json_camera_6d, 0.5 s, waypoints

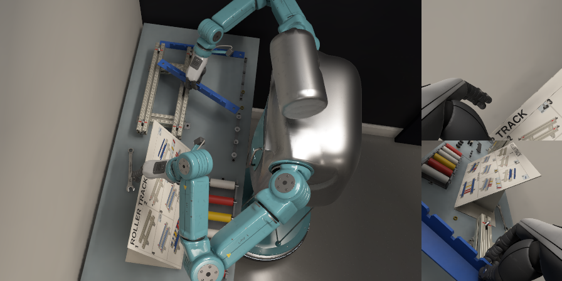R -55 -207 1680, -3 41 91, -58 74 -35, 0, tips 15 40 125, 21 54 126, 5 55 125. L -149 110 1290, -4 42 91, 99 14 -2, 96, tips 15 12 123, 21 -106 124, 4 -106 125. Base. Camera 2365, 4 -42 -91
{"right": {"position": [-0.055, -0.207, 1.680], "rotation": [0.815, 0.537, -0.217, -0.578, 0.736, -0.353], "gripper": 0.000, "thumb": [0.015, 0.040, 0.125], "index": [0.021, 0.054, 0.126], "middle": [0.005, 0.055, 0.125]}, "left": {"position": [-0.149, 0.110, 1.290], "rotation": [0.140, -0.897, 0.419, 0.989, 0.144, -0.021], "gripper": 0.096, "thumb": [0.015, 0.012, 0.123], "index": [0.021, -0.106, 0.124], "middle": [0.004, -0.106, 0.125]}, "base": [0.000, 0.000, 0.000]}

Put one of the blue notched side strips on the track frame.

{"right": {"position": [-0.083, -0.218, 1.682], "rotation": [0.405, 0.835, -0.372, -0.914, 0.358, -0.192], "gripper": 0.000, "thumb": [0.017, 0.054, 0.120], "index": [0.020, 0.046, 0.122], "middle": [0.004, 0.051, 0.123]}, "left": {"position": [-0.149, 0.110, 1.290], "rotation": [0.140, -0.897, 0.419, 0.989, 0.144, -0.021], "gripper": 0.096, "thumb": [0.015, 0.012, 0.123], "index": [0.021, -0.106, 0.124], "middle": [0.004, -0.106, 0.125]}, "base": [0.000, 0.000, 0.000]}
